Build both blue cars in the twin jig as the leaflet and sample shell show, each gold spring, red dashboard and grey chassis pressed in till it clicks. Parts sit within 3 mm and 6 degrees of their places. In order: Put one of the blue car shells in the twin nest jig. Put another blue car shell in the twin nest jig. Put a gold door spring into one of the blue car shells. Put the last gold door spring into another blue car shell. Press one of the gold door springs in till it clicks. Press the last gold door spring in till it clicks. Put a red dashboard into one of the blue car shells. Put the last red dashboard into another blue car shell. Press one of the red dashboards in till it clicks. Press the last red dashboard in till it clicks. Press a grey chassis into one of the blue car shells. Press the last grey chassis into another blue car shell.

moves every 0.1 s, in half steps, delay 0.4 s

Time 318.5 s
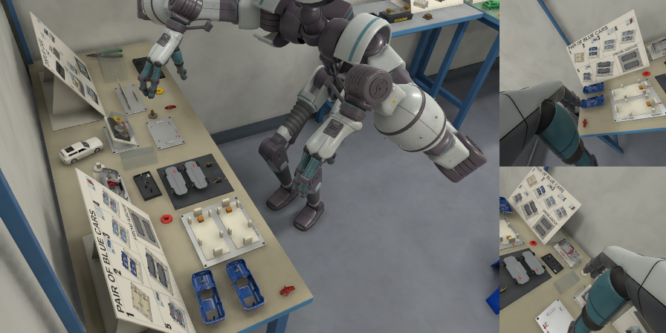C544 R444691534500600500435500424119t521486652i530630654m506630655e413679650 L554687435500600500565500576119t522514652i530370654m506370654e663699470

hold
B500501499
B500504497
B501508495
B501512492
B501516489
B501520486
B502523484
B502526482
B503530480
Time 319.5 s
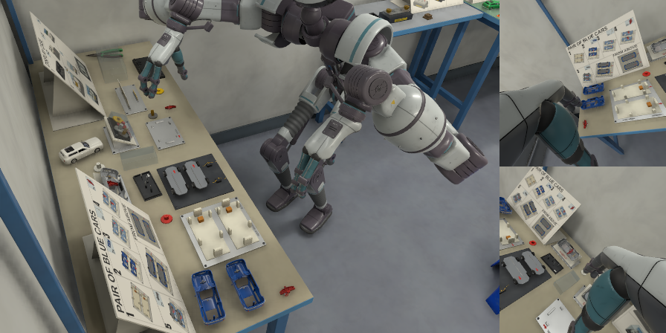C544 R445691534500600500434500425119t521486652i530630654m506630655e415679651 L554686434500600500566500575119t522514652i530370654m506370654e663699467

B503533478
B503535476
B503536475
B503538474
B504539473
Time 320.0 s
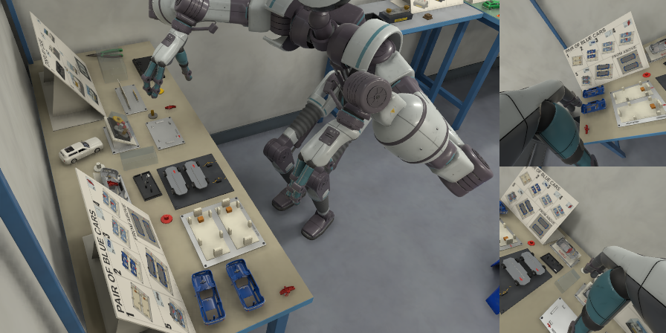C544 R448691534500600499430500429119t521486652i530630654m506630655e425679652 L551687427500600500570500571119t522514652i530370654m506370654e661699454

B504540472
B504541472
B504541472
B504541473
B503540473
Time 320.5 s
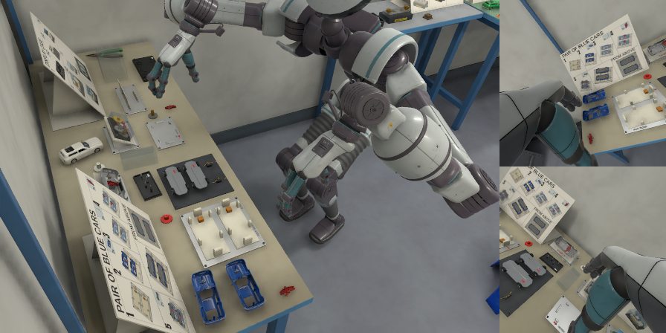C544 R453691534500600499423500436119t521486652i530630654m506630655e441679653 L545687418500600500576500565119t522514652i530370654m506370654e658699434

B503538474
B503536475
B503534476
B503532478
B503530480
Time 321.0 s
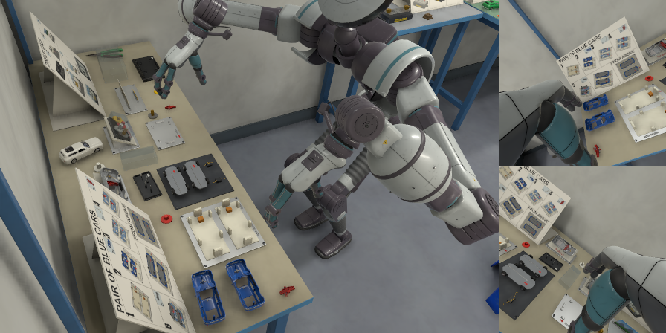C544 R458691532500600500417500443119t521486652i530630654m506630655e458679652 L539687407500600500582500557119t522514652i530370654m506370654e653699413

B502527482
B502524484
B502520486
B501516489
B501512492
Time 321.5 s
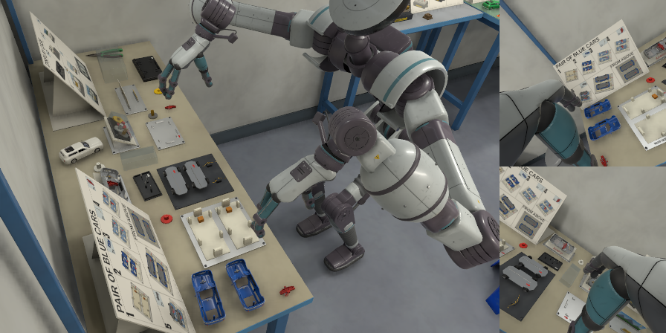C544 R462691530500600500413500451119t521486652i530630654m506630655e472679650 L533687399500600500587500550119t522514652i530370654m506370654e646699396

B500508495
B500504497
hold
hold
hold
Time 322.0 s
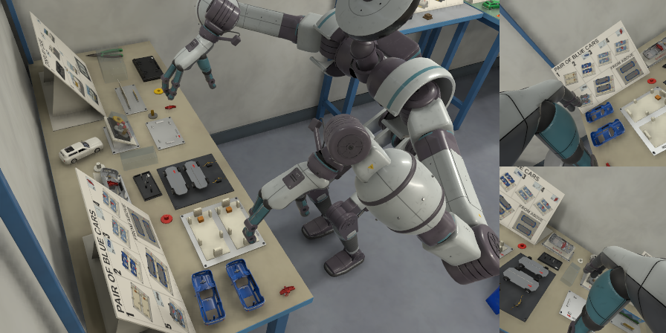C544 R465691529500600500411500455119t521486652i530630654m506630655e480679648 L529687395500600500589500546119t522514652i530370654m506370654e642699386

hold
hold
hold
Li501500500
Li502500500m501500500
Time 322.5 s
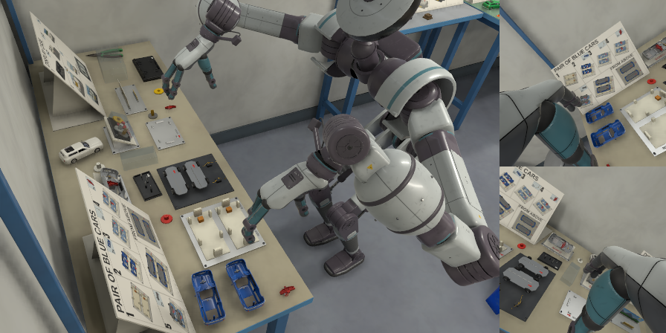C544 R465691529500600500411500455119t521486652i530630654m506630655e481679648 L528687395500600500589500545119t522514652i530370654m506370654e642699386

Li503500500m502500500
Li503500500m503500500
hold
hold
hold
hold
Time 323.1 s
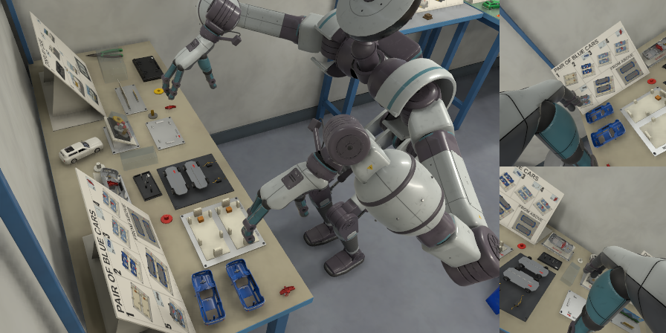C544 R465691529500600500411500455119t521486652i530630654m506630655e481679648 L528687395500600500589500545119t522514652i532371654m507370654e642699385

L494516499t500498501i500505501m500502500
L485532496t500495501i500509501m500506500
L475556493t500491501i500511500m500509500
L469572490t500489501i500510500m500511500
L465588490t500488501i500510500m500511500
L460592489i500510500m500511500
L458594489i500511500m500511500
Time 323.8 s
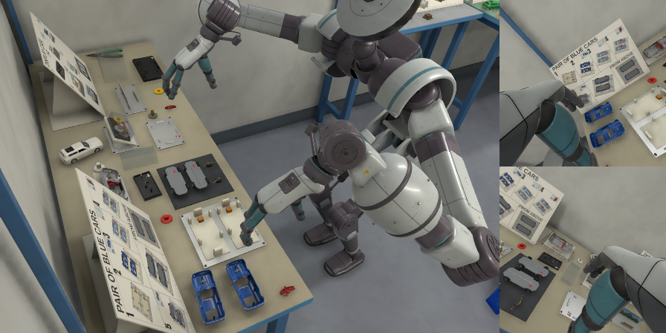C544 R465691529500600500411500455119t521486652i530630654m506630655e481679648 L526691394500600500589500545115t522511652i534378655m509373654e642700386

L460594489t500499498i500505500m500511500
L467588492t500496499i500505500m500505500
L475578493t500492499i500504500m500505500e507524507
L487560496t499490500m500504500
L496540499t500499500m500503500
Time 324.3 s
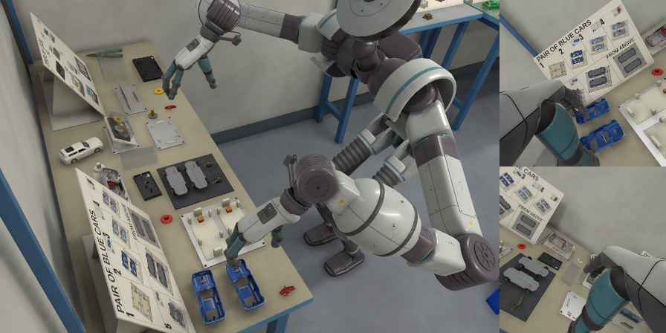C544 R465691529500600500411500455119t521486652i530630654m506630655e481679648 L517713392501600500589499545085t522497654i533394655m509391654e642708388

L500520500t500495500i500504500m500505499
L500506500t500498500i501500500m500501500
L500500500t500498500i500501500m500501500
Lt500498500i500498500m500498501
L500502500500502500500
